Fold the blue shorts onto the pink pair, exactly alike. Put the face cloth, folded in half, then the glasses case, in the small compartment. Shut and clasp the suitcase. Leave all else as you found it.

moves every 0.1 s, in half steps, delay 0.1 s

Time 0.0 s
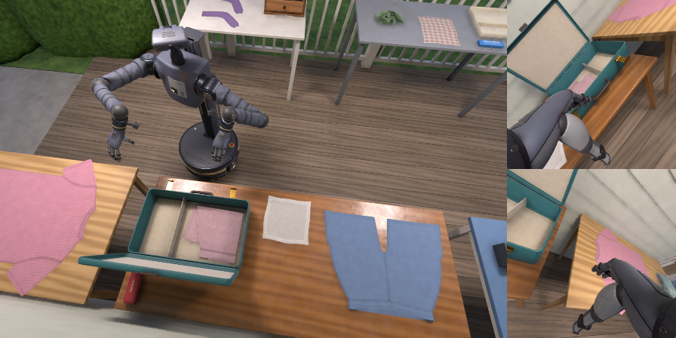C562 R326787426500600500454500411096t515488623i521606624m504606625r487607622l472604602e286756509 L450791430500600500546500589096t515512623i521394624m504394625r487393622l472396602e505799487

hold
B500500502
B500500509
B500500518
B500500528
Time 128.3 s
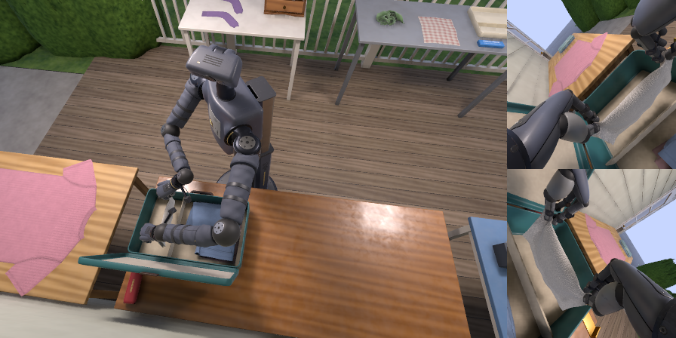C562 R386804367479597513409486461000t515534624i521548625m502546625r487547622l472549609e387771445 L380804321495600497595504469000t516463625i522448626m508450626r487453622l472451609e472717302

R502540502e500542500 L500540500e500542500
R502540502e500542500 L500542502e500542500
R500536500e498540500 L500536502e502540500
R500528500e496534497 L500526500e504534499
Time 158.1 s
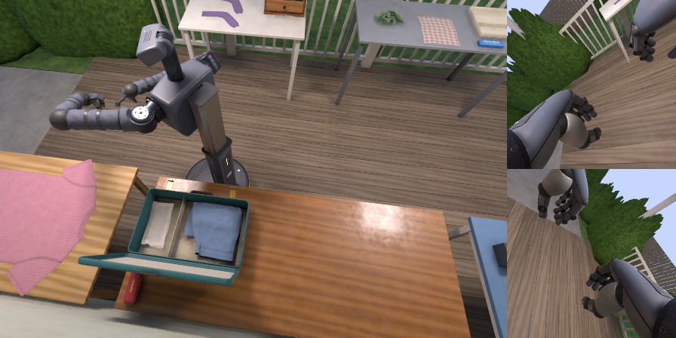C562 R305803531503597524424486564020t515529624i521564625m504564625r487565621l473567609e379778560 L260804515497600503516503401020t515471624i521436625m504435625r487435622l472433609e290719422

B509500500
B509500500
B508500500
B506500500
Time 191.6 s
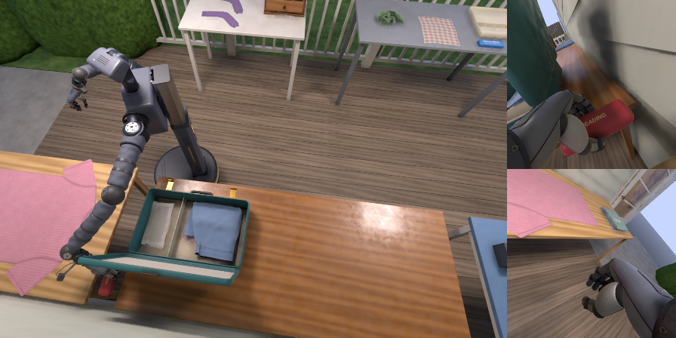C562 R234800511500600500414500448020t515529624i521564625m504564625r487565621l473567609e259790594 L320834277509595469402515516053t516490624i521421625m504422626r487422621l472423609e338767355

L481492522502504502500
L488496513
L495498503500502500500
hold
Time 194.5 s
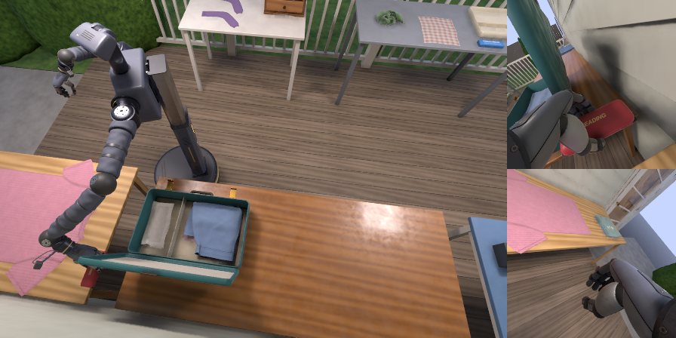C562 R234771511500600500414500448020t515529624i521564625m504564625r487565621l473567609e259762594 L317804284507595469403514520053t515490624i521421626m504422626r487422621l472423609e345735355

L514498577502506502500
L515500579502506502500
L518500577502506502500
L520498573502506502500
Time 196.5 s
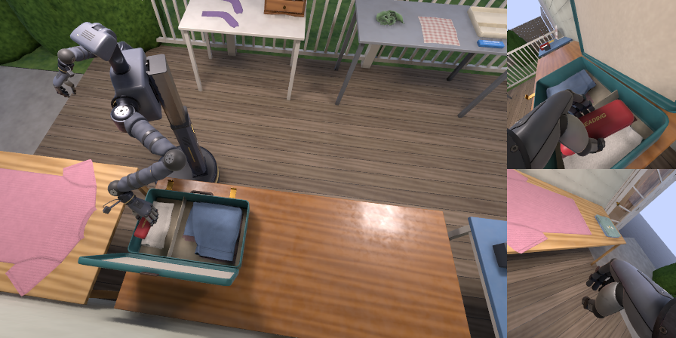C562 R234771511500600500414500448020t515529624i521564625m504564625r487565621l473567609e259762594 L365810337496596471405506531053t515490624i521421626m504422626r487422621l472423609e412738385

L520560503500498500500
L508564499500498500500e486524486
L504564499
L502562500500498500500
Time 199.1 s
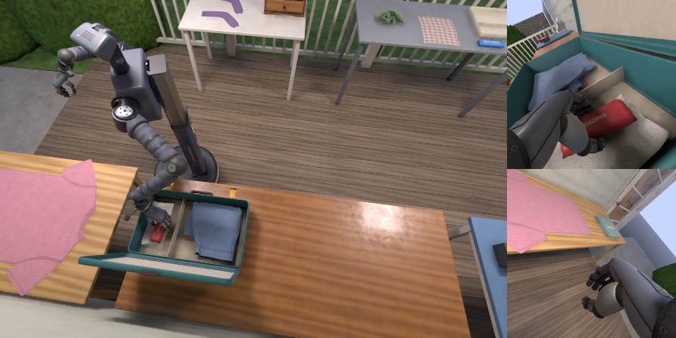C562 R234771511500600500414500448020t515529624i521564625m504564625r487565621l473567609e259762594 L370840339497596471404506528053t515490624i520422625m504423625r488423622l472424609e409754385

Lt500501500i500501500m500501500r500501500l500499500
Lt500501500i500498500m500498500r500498500l500498500
Lt500502500i500497500m500497500r500496500l500497500
Lt500502500i500496500m500496500r500495500l500496500
Lt500506500i500491500m500490500r500489500l500490500
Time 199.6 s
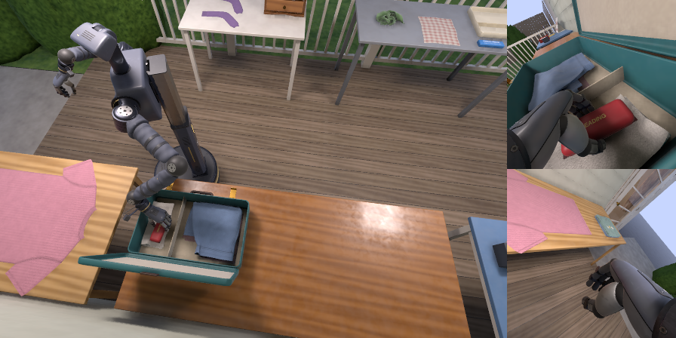C562 R234771511500600500414500448020t515529624i521564625m504564625r487565621l473567609e259762594 L370840339497596471404506528057t515493624i521420625m504421625r488421622l472422609e409754385

Lt500506500i500490500m500489500r500488500l501488500
Lt500504500
Lt500501500r500496499l501497500
Ll500498499
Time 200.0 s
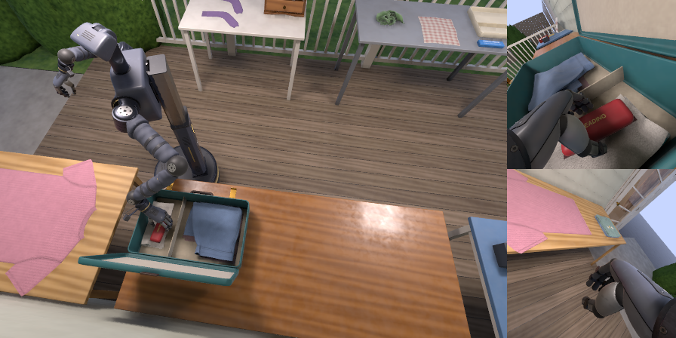C562 R234771511500600500414500448020t515529624i521564625m504564625r487565621l473567609e259762594 L370840339497596471404506528074t515498624i521410625m504410625r488409622l472409609e409754385

Lt500499500l500498499
hold
hold
R500496500 L500498500
R500488500e502486502 L500488500e500490500
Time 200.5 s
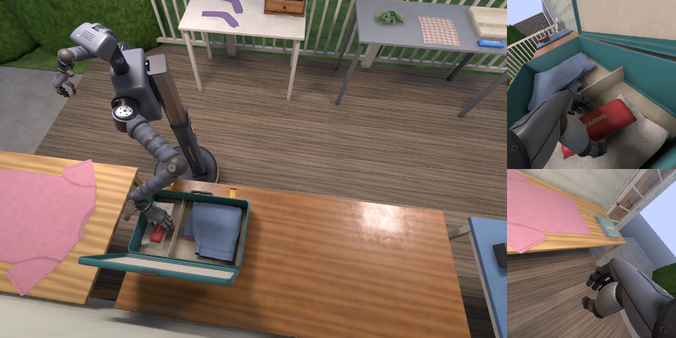C562 R234771511500600500414500448020t515529624i521564625m504564625r487565621l473567609e259762594 L370840339497596471404506528074t515498624i521409625m504409625r488408621l473410609e409754385

R500476500e502472502 L500474500e500476500
R500464502e500462500 L500464500e500464500
R500452502e496460497 L500454500e502458500
R500452500e497458495 L500452500e502458502
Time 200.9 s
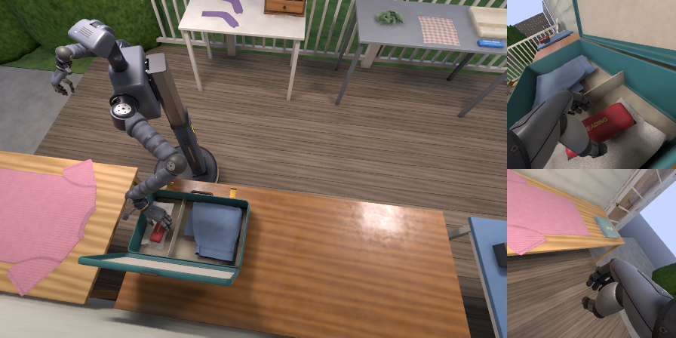C562 R234766511500600500414500448020t515529624i521564625m504564625r487565621l473567609e259757594 L370835339497596471404506528074t515498624i521409625m504409625r488408621l473410609e409749386

R500456500e498458498 L502456500e502458502
R500462500e500460500 L500462500e500460500
R500462500e500460500 L500462500e498462500
R500460500e500460500 L500460500e500460500
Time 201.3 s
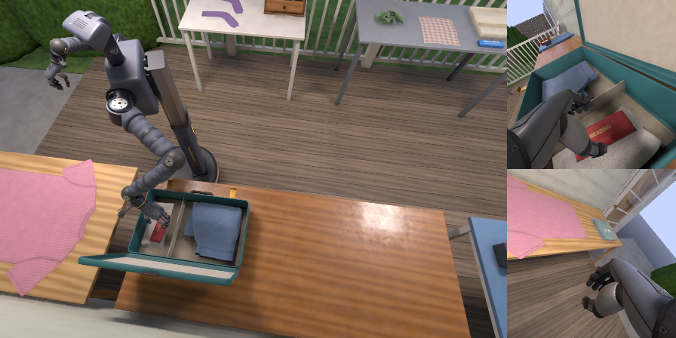C562 R234756511500600500414500448020t515529624i521564625m504564625r487565621l473567609e258748594 L370825339497596471404506528074t515498624i521409625m504409625r488408621l473410609e409740386

R500458500e500460500 L500458500e500458500
R500458500e500460500 L500458500e500458500
R500460500e500460500 L500460500e500460500
R500462500e500460500 L500462500e500462500
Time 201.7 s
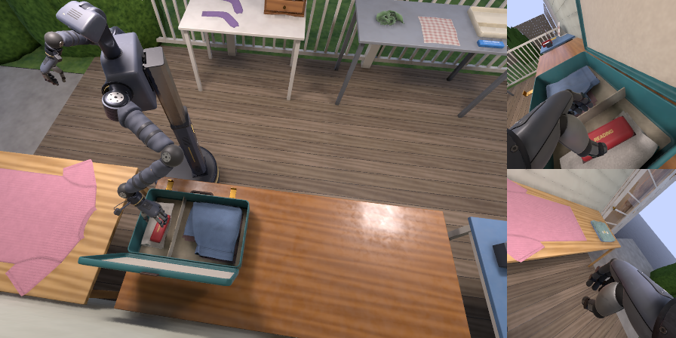C562 R234747511500600500414500448020t515529624i521564625m504564625r487565621l473567609e258739594 L370816339497596471404506528074t515498624i521409625m504409625r488408621l473410609e409731386

R500464500e502462502 L500464500e498462500
R500460500e502458500 L500458500e500458500
R500456500e500456500 L500456500e500456500
R500460500e502458502 L502462502e498458498
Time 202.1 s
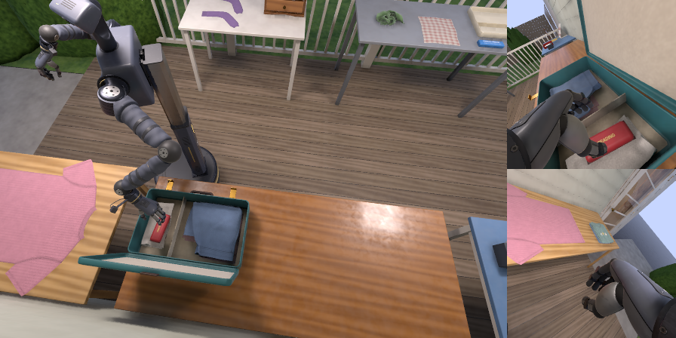C562 R234738511500600500414500448020t515529624i521564625m504564625r487565621l473567609e258730594 L370807338497596471404506528074t515498624i521409625m504409625r488408621l473410609e409722386

R500472500e505466505 L500472500e496466497
R500486500e505480505 L500484500e496482497
Re502494502 L500496500
hold
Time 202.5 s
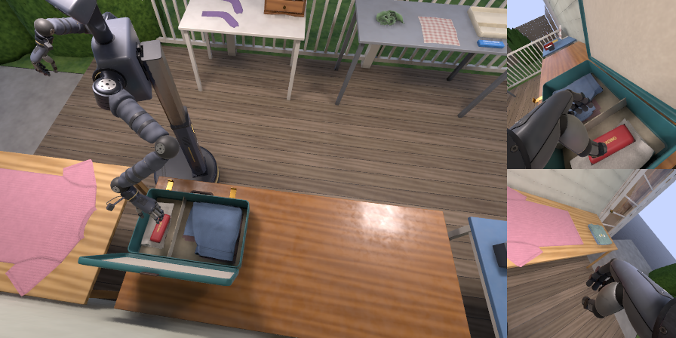C562 R234732511500600500414500448020t515529624i521564625m504564625r487565621l473567609e259723595 L370801339497596471404506528074t515498624i521409625m504409625r488408621l473410609e409715386

R500498500
hold
Lt500499500i500501500m500501500r500501500l499500500
L498494498500504498500t500495500i500506500m500505500r500506500l499503500
L497486494501510496500
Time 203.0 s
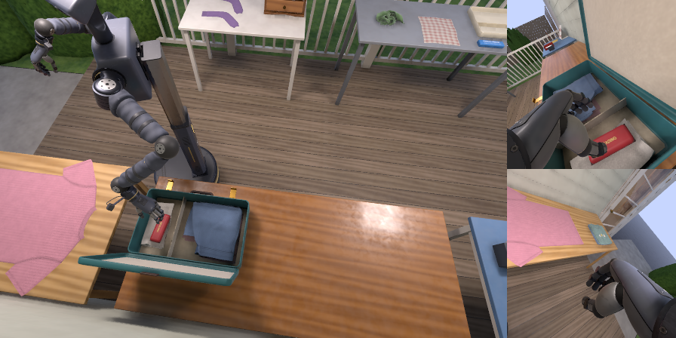C562 R234732511500600500414500448020t515529624i521564625m504564625r487565621l473567609e259723595 L370801339497596471404506528073t515498624i521410625m504409625r488408621l473411609e409715386

L496476487501516494500t500495500m500505500r500505500
L496466481501524490500t500495500i500502500m500501500r500503500l499498499
L495460477502528488500t500486500i500507500m500504500
L493458477504532488500t500496500i500503500m500501500
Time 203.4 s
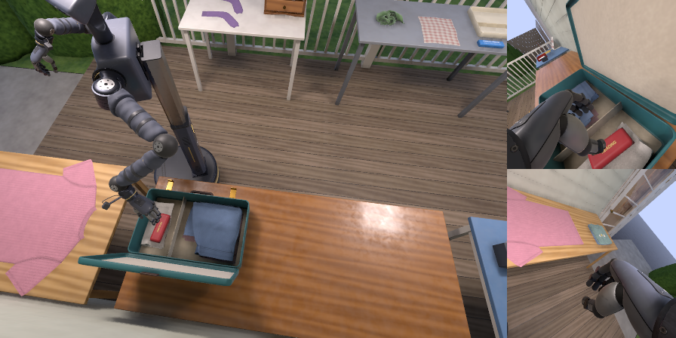C562 R234732511500600500414500448020t515529624i521564625m504564625r487565621l473567609e259723594 L369795335499596472410511542061t515491624i521415625m504414625r488415621l473417611e409710384

L493456475504532488500t500502500i500499500
L493456475502532488500
L493456475502534488500
L493456475502534488500
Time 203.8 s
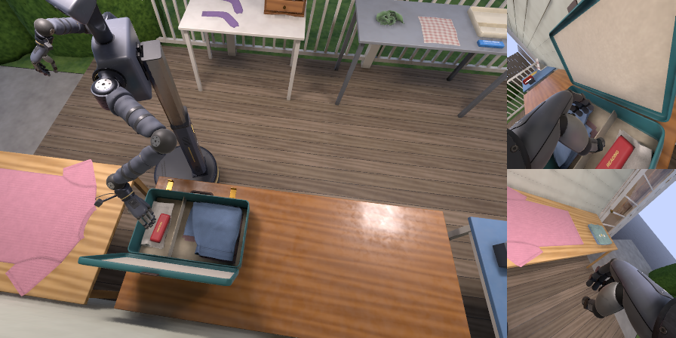C562 R234732511500600500414500448020t515529624i521564625m504564625r487565621l473567609e259723594 L368786330501597474424517563059t515490624i521416625m504416625r488415621l473417611e410702384

L493456475502532488500
L493456475502532488500
L495458477502532488500
L495462479501528490500
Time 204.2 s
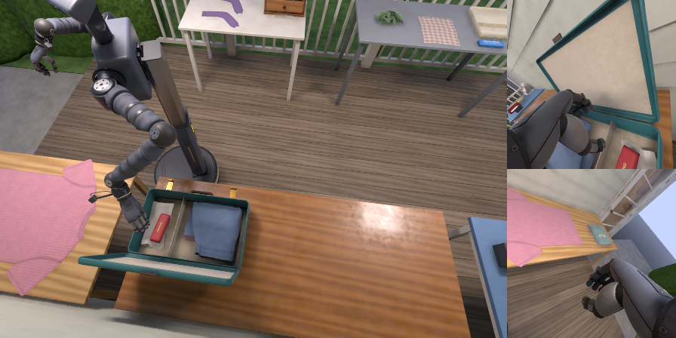C562 R234732511500600500414500448020t515529624i521564625m504564625r487565621l473567609e259723594 L366776324504597476444522580060t515491624i521416625m504416625r488415621l473417611e412694386

L494468483501524492500
L496474487501518492500
L499484492501510496500
L501494496500504498500
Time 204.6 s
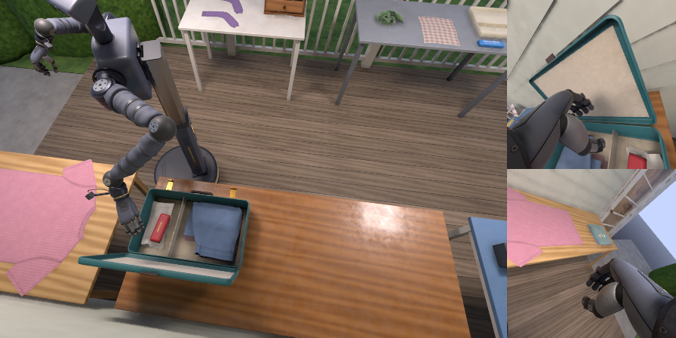C562 R234732511500600500414500448020t515529624i521564625m504564625r487565621l473567609e259723594 L366770321506597476459524588060t515491624i521416625m504416625r488415621l473417611e413688388

L500498498
hold
hold
L498500500
hold
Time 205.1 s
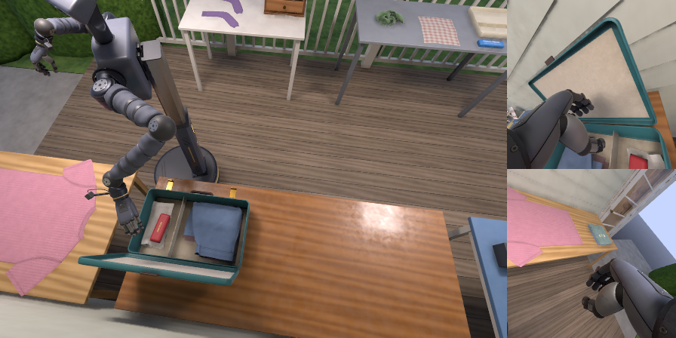C562 R234732511500600500414500448020t515529624i521564625m504564625r487565621l473567609e259723594 L366770321506597476460525588060t515491624i521416625m504416625r488415621l473417611e413687388

B500500502
R500500498 L498500500 B500500503
R501500496 L496500499500502502500 B500500504
L496500499 B500500504
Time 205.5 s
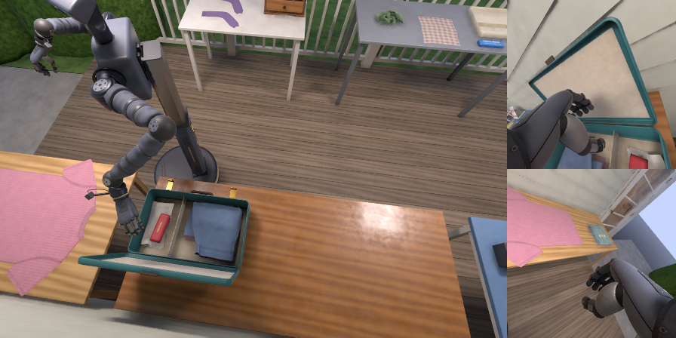C562 R234732510500600500415500448020t515529624i521564625m504564625r487565621l473567609e259723594 L366770321506597476459525588060t515491624i521416625m504416625r488415621l473417611e413687388

R498500498 L494500501 B500500505
R498500498 L490500501500502500500 B500500506
R501500496500498500500 L488500498 B500500507
L488500498500502500500 B500500508
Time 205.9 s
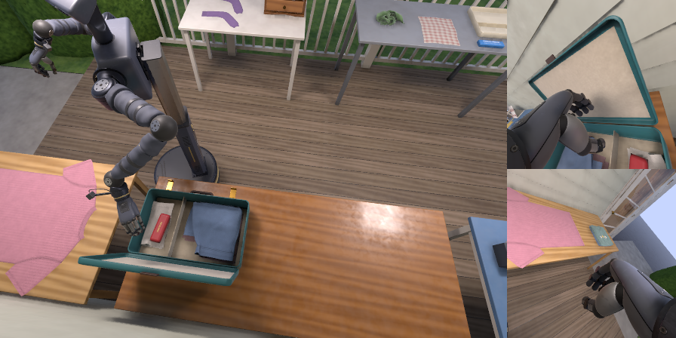C562 R234732508500600500415500447020t515529624i521564625m504564625r487565621l473567609e257723592 L367770321506597476459524588060t515491624i521416625m504416625r488415621l473417611e414687388

R500500498 L484500498500502500500e497506494 B500500508
R500500498 L482500500500504500500e495512493 B500500509
R498498498 L480500499e495506491 B500500509
R498498498 L480498499500504500500 B500500510
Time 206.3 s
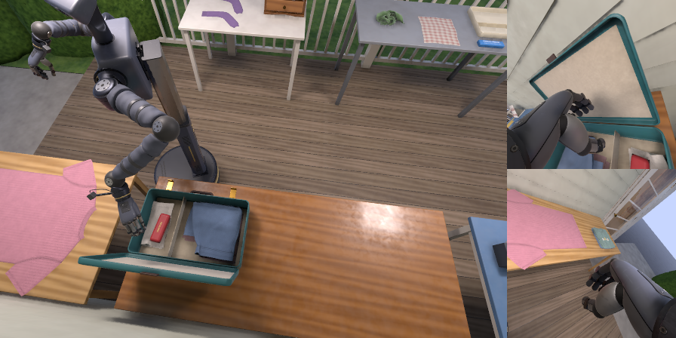C562 R233732505500600500417500444020t515529624i521564625m504564625r487565621l473567609e254723589 L368770321506597476459524588060t515491624i521416625m504416625r488415621l473417611e416689388

R501500496500498500500 L478498497 B500500511
R501502496 L478500497500504500500 B500500512
L476500497500504500500 B500500513
R500500498 L472500498500504500500 B500500514
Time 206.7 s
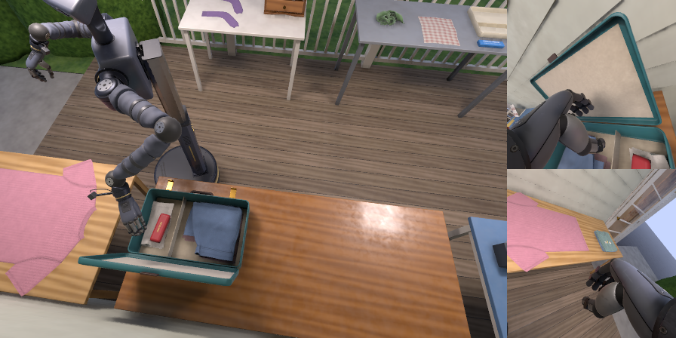C562 R233732500500600500420500441020t515529624i521564625m504564625r487565621l473567609e251723585 L369770321506597476458524587060t515491624i521416625m504416625r488415621l473417611e418689388

R501500496 L470500498500506500500 B500500514
L468500498500506500500 B500500514
L466500497500506500500 B500500515
R500500498500498500500 L466500497500506500500 B500500516
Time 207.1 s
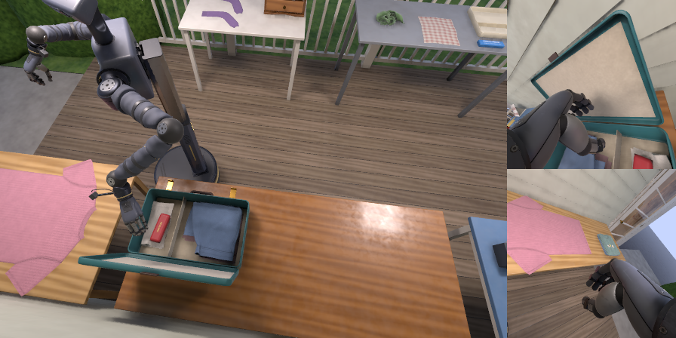C562 R233732494500600500422500437020t515529624i521564625m504564625r487565621l473567609e247723580 L370770321506597476458524587060t515491624i521416625m504416625r488415621l473417611e420690387

L466500497500506500500 B500500517
R500500498 L464500495500506500500 B500500517
R500500498 L460500495500506500500 B500500518
L458500496500506500500 B500500519
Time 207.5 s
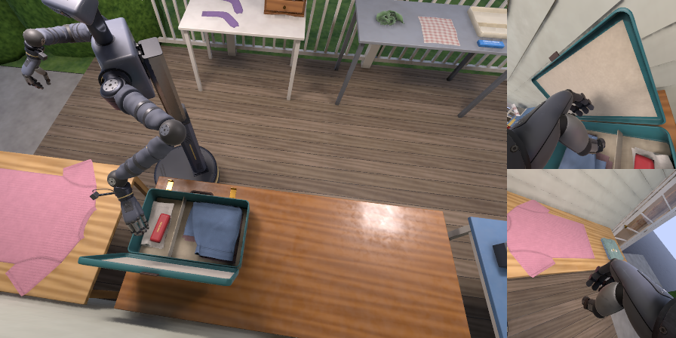C562 R233732488500600500426500433020t515529624i521564625m504564625r487565621l473567609e242723575 L371770321506597476457524587060t515491624i521416625m504416625r488415621l473417611e421691386

R498500498 L458500496500506500500 B500500519
L456500496500508500500 B500500519
R500498498 L456500496500508500500 B500500520
L454500496500508500500e477512475 B500500521
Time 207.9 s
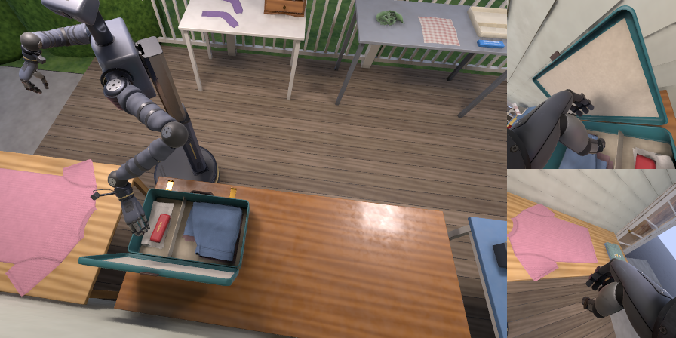C562 R234732481500600500430500429020t515529624i521564625m504564625r487565621l473567609e238723568 L372770321507597476457525587060t515491624i521416625m504416625r488415621l473417611e423692384

R502500498500498500500 L454500496500508500500e481510477 B500500521
L452500495500508500500e479510475 B500500521
R500500498 L450498495500508500500 B500500522
L450498495500508500500 B500500522
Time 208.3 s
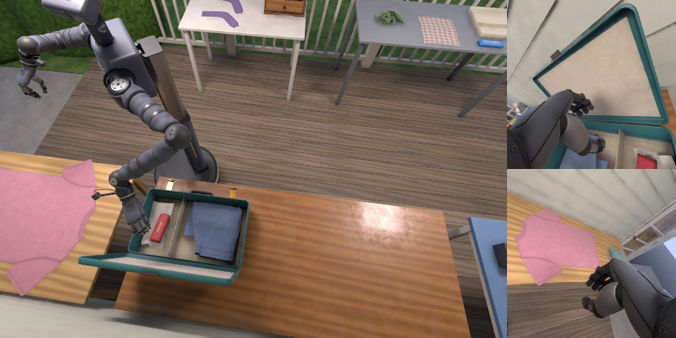C562 R235732473500600500435500424020t515529624i521564625m504564625r487565621l473567609e234723560 L373770321507597476456524587060t515491624i521416625m504416625r488415621l473417611e426695383

R500500498 L448500495500508500500 B500500523
L448500493500508500500 B500500523
R500500498 L448500493500508500500 B500500523
L446500495500510500500 B500500524
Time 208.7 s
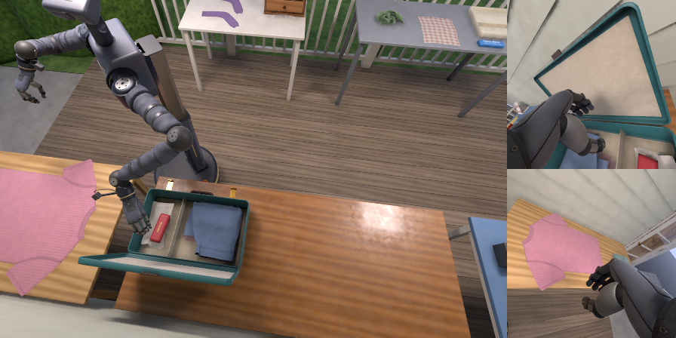C562 R237732465500600500441500419020t515529624i521564625m504564625r487565621l473567609e229724551 L373770322507597476456525586060t515491624i521416625m504416625r488415621l473417611e427696382

L444500496500510500500 B500500524
L444500494500510500500 B500500524
L444500494500510502500 B500500524
R500500498 L444498494500508500500 B500500525
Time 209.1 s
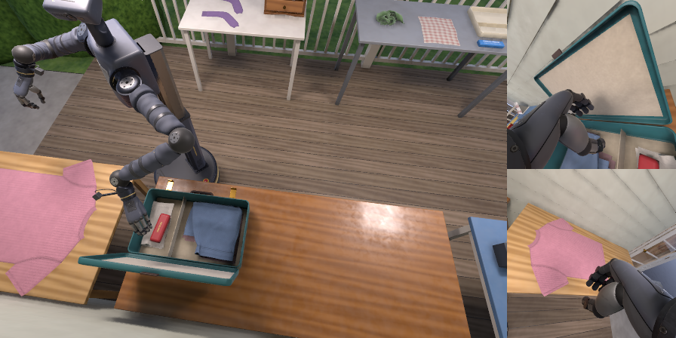C562 R240732456500600500447500415020t515529624i521564625m504564625r487565621l473567609e226724542 L374770322507597476456525586060t515491624i521416625m504416625r488415621l473417611e429697381

L444498494500508500500 B500500525
L443500492500510500500 B500500525
L440500494500510500500 B500500525
L440500494500510500500 B500500526
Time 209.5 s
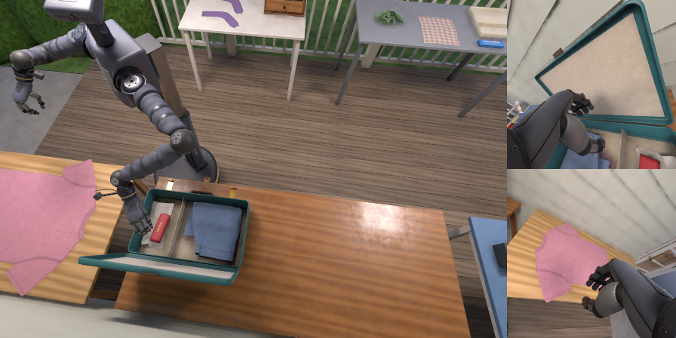C562 R243732448500600500453500412020t515529624i521564625m504564625r487565621l473567609e223724532 L375770322507597476455524586060t515491624i521416625m504416625r488415621l473417611e430698380

R502500500500498500500 L440500494500510500500 B500500526
L440500494500510500500 B500500526
L441500492500510500500 B500500525
L441500492500510500500 B500500525
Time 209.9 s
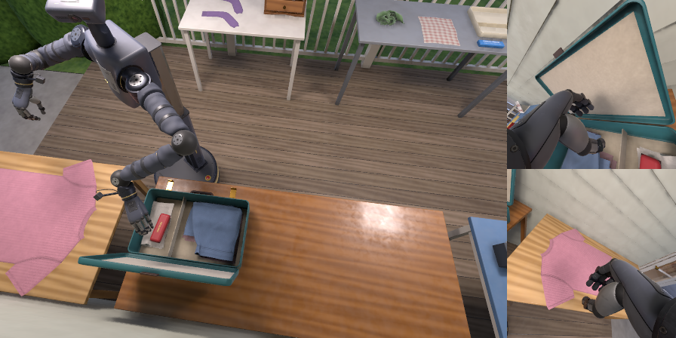C562 R248732440500600500461500408020t515529624i521564625m504564625r487565621l473567609e220724522 L375770322508597476455524586060t515491624i521416625m504416625r488415621l473417611e431699380

L438498494500510502500 B500500525
L438498494500510502500e461498473 B500500526
L440500494500510500500e461494473 B500500526
L440500494500510500500 B500500525
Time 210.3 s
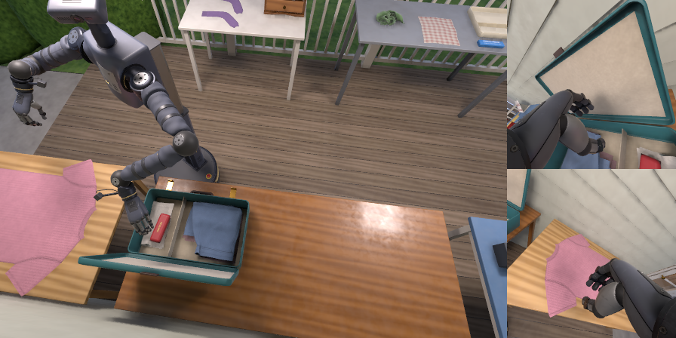C562 R252732432500600500468500405020t515529624i521564625m504564625r487565621l473567609e218724512 L376770322507597476454524586060t515491624i521416625m504416625r488415621l473417611e432699380

L440500494500510500500 B500500525
L441498492500510500500 B500500525
L441500492500510500500 B500500525
L440500494500510500500 B500500525
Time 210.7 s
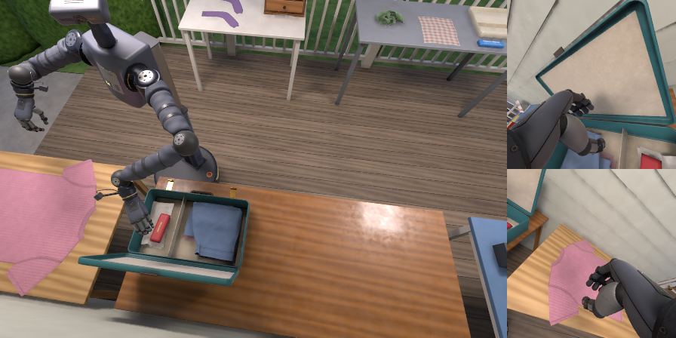C562 R257732424500600500476500403020t515529624i521564625m504564625r487565621l473567609e218724502 L376770322508597477454524586060t515491624i521416625m504416625r488415621l473417611e432700380

R498498502 L440500494498510500500 B500500524
L442500494500510500500 B500500524
L442500494500510500500 B500500524
L444498494500510502500e464500481 B500500524
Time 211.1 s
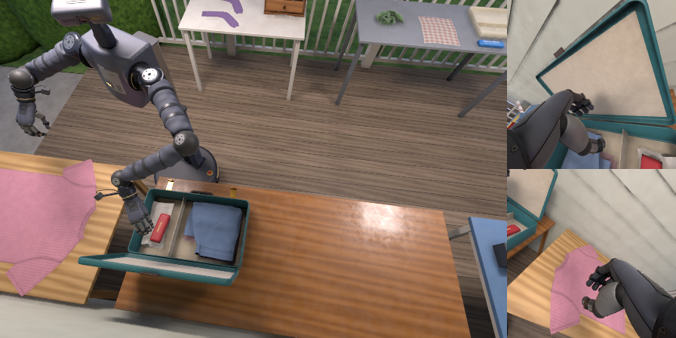C562 R263732418500600500483500401020t515529624i521564625m504564625r487565621l473567609e217724492 L376770322508597476455524586060t515491624i521416625m504416625r488415621l473417611e432701381

R500500500500502500500 L444498494500510502500e464496481 B500500523
R500500502 L445498492500510500500e462498481 B500500523
L445500492500510500500e458502480 B500500523
L446500493500508500500 B500500522
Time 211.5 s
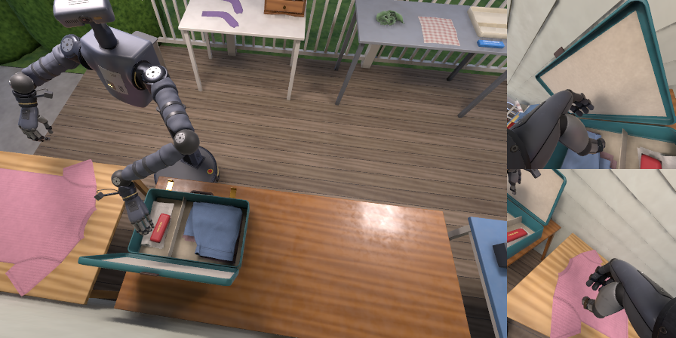C562 R268732412500600500489500401020t515529624i521564625m504564625r487565621l473567609e218724482 L376770322507597476455524586060t515491624i521416625m504416625r488415621l473417611e432701383

L448500495500508500500 B500500522
R498500502 L446500495500508500500 B500500521
L448500495500510500500 B500500521
L450500495500510500500 B500500520
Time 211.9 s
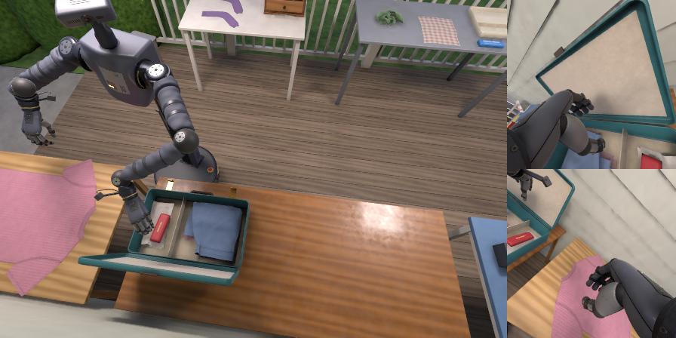C562 R274732407500600500496500400020t515529624i521564625m504564625r487565621l473567609e219723474 L376770322507597477454524586060t515491624i521416625m504416625r488415621l473417611e431702384

R500500502 L450500493498508500500 B500500520
L452500494498508500500e466496485 B500500519
R498500502 L454498494500508500500 B500500519
L454498496500508502500 B500500519
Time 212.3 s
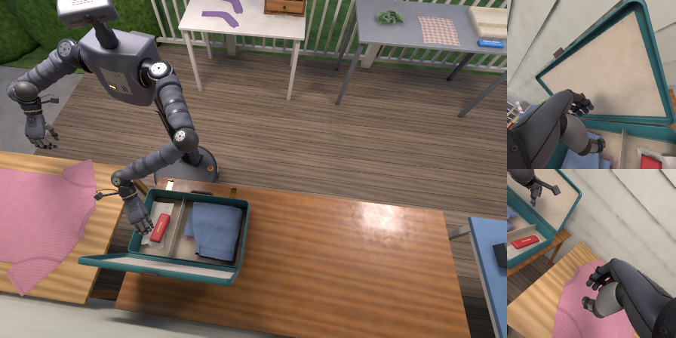C562 R279732402500600500502500400020t515529624i521564625m504564625r487565621l473567609e221724466 L376770322508597476455525586060t515491624i521416625m504416625r488415621l473417611e431702386

R498500502500502500500 L454498496500506502500 B500500518
L456500494500506500500 B500500517
R498500502 L458500494500508500500 B500500516
R496500501 L458500496500508500500 B500500516
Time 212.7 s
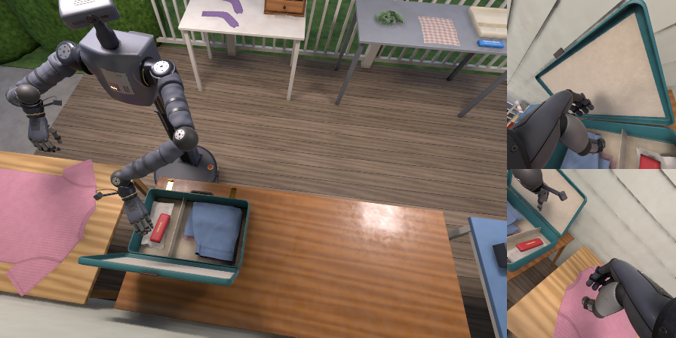C562 R284732399500600500506500400020t515529624i521564625m504564625r487565621l473567609e222724460 L375770322507597476455524586060t515491624i521416625m504416625r488415621l473417611e430703387

L460500497500506500500 B500500515
R499500504 L462500497500506500500 B500500514
R497500504 L464500495500506500500e471498490 B500500514
L466498495500506500500e473492490 B500500513
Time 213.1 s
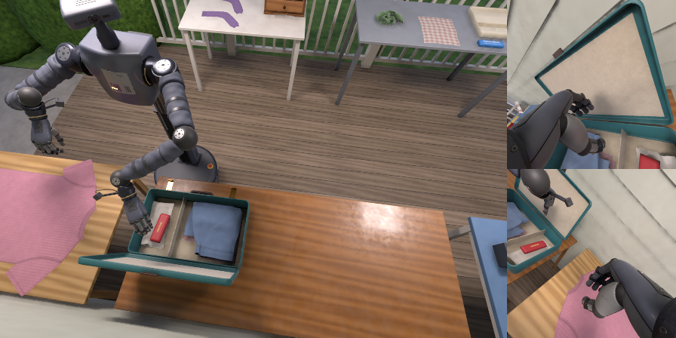C562 R288732396500600500511500401020t515529624i521564625m504564625r487565621l473567609e224723454 L374770322507597476455524586060t515491624i521416625m504416625r488415621l473417611e429704389

R498500500500502500500 L468498496500506500500e479498493 B500500513
R498500502 L470500498500506500500e479502493 B500500512
L470500498 B500500511
R498500502 L472500496500504500500 B500500510
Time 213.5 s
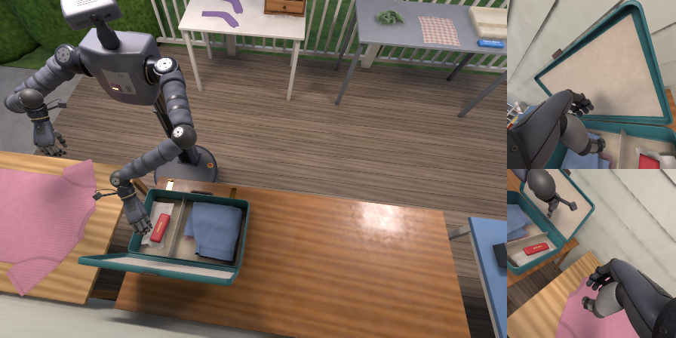C562 R291732394500600500514500401020t515529624i521564625m504564625r487565621l473567609e225723450 L374770322507597476456524586060t515491624i521416625m504416625r488415621l473417611e428703390

L472500498500504500500 B500500509
R497500504 L476500499500504500500 B500500509
L478500497500504500500 B500500508
R498498502500502500500 L480500497500504500500 B500500507
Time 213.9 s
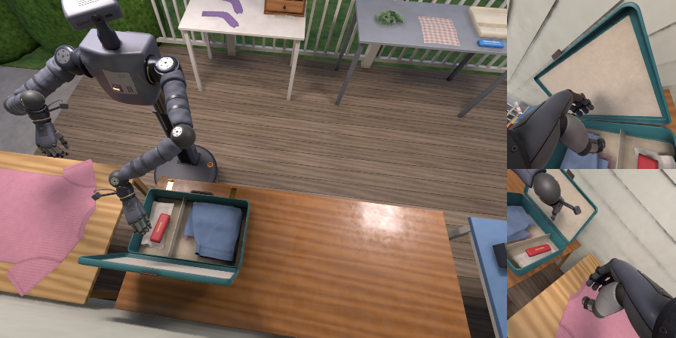C562 R294732393500600500517500401020t515529624i521564625m504564625r487565621l473567609e226723447 L373770322507597476456524586060t515491624i521416625m504416625r488415621l473417611e427704391

R498498502 L480500497500504500500 B500500506
R498500502 L482498498 B500500506
R498500502 L486498500498502500500 B500500505
R496500501 L488500500498502500500 B500500504
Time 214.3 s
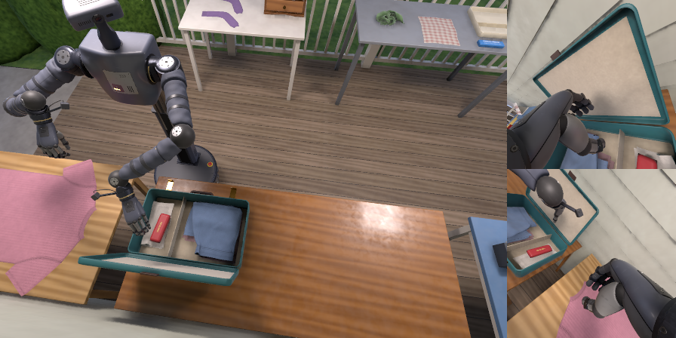C562 R295732392500600500518500402020t515529624i521564625m504564625r487565621l473567609e227723445 L372770321507597477456524587060t515491624i521416625m504416625r488415621l473417611e426705392

L488500498500502502500 B500500503
R498500502500502500500 L490498499500502502500
R498500502 L492500499500502500500 B500500501
R498500502 L492500499
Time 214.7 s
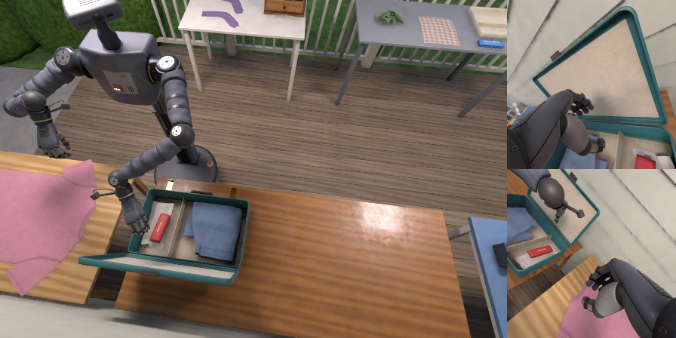C562 R296732392500600500518500402020t515529624i521564625m504564625r487565621l473567609e227723444 L372770321506597476456524587060t515491624i521416625m504416625r488415621l473417611e426705392

R498500502
R498500502 L498500500
R498498502 L498500500
hold
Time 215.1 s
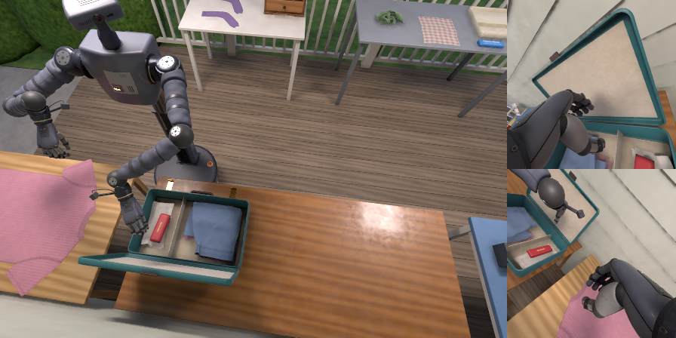C562 R295732392500600500518500402020t515529624i521564625m504564625r487565621l473567609e226723445 L371770321506597476457525587060t515491624i521416625m504416625r488415621l473417611e425705392

hold
hold
L508490497498502500500
L519480495498506500500
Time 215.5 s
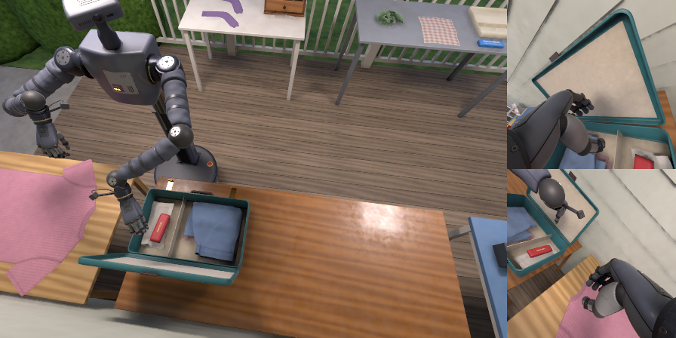C562 R295732392500600500518500402020t515529624i521564625m504564625r487565621l473567609e226723445 L370770321506597476457525587060t515491624i521416625m504416625r488415621l473417611e425705392

L529468492498510498500
L536460489496512497500
L541456483494514497500
L541454479494516497500
